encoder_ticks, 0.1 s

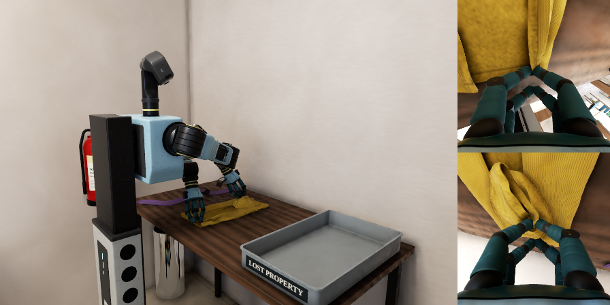R joints 68 -15 -91 46 43 -88 -21, 551 37 51, 36 -34 -87, 13 94 -32, 0, tips 18 -7 132, 19 9 131, -19 8 131, -19 -3 131. L joints 65 29 -107 127 -123 55 15, 222 -43 32, -13 -42 -90, 6 -91 42, 0, tips 18 5 132, 19 -11 132, -19 -6 132, -19 5 132. Torso joints 738. Base. Camera -483 -1104 562, 63 75 -18, 77 -64 0
2825,1880,1016,2569,2537,1044,1814,0,18,-7,132,19,9,131,-19,8,131,-19,-3,131,2784,2380,835,3488,643,2678,2215,0,18,5,132,19,-11,132,-19,-6,132,-19,5,132,738,0,0,2048

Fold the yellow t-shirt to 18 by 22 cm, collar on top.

2824,1874,1016,2560,2536,1047,1812,0,18,2,128,19,-4,126,-19,-2,126,-19,7,126,2784,2380,835,3488,643,2678,2215,0,19,-6,127,19,3,126,-19,8,126,-19,-8,126,738,0,0,2048
